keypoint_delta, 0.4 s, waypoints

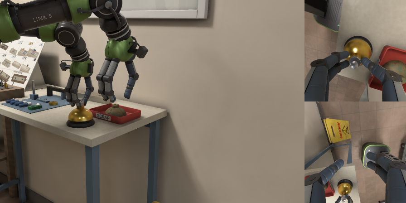R -82 159 707, -4 100 -5, -59 -7 -80, 50, tips 0 -34 145, 12 33 146, -12 33 147. L -237 238 917, -6 99 -12, 43 13 90, 26, tips 0 22 144, 12 -22 147, -12 -20 146. Base. Camera 1196, 1 24 97, 100 -4 0

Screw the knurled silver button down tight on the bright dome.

R500500499503499504497499497t500500500i500500500m500500500 L486498497480500506576500506t500502501i500498500m500497501 B500500500
